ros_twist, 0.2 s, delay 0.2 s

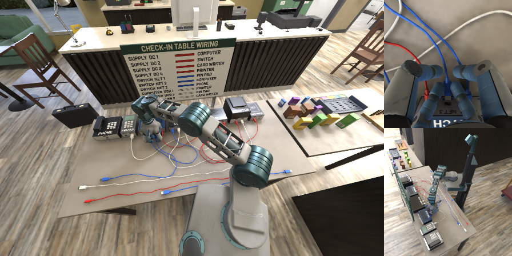R 349 518 41, -4 -2 -100, 34 94 -4, 26, tips 0 -25 158, 25 0 157, 0 20 159, -22 0 160. Base. Head 16 54. Camera 10 183 720, 57 16 -81, 28 -96 0

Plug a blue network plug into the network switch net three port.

twist: {linear: {x: 0.014, y: 0.006, z: 0.002}, angular: {x: 0.00, y: 0.00, z: 0.00}}
gripper: {position: 0.011}
thumb: {thumb_x: 0.000, thumb_y: 0.000, thumb_z: 0.000}
index: {index_x: 0.000, index_y: 0.000, index_z: 0.000}
middle: {middle_x: 0.000, middle_y: 0.000, middle_z: 0.000}
ring: {ring_x: 0.000, ring_y: 0.000, ring_z: 0.000}
cmd_vel: {linear: {x: 0.000, y: 0.000}, angular: {z: 0.00}}
head: {pan: 0.00, tilt: 0.00}
